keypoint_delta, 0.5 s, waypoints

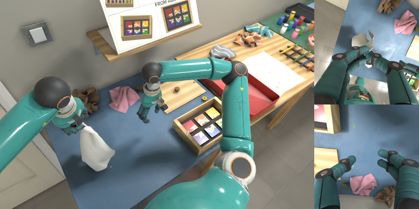R 1 712 518, 1 100 0, -72 0 -70, 45, tips 0 -31 145, 12 31 146, -12 30 146. L -232 565 369, -9 95 29, 59 -19 79, 0, tips 0 6 145, 12 -3 146, -12 -5 146. Base. Camera 862, 3 78 63, 100 -3 0

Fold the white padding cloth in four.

R500500500503500503497500497t500501500i500500500m500500500 L517500508504500502498501495t500477486i500517491m500517491
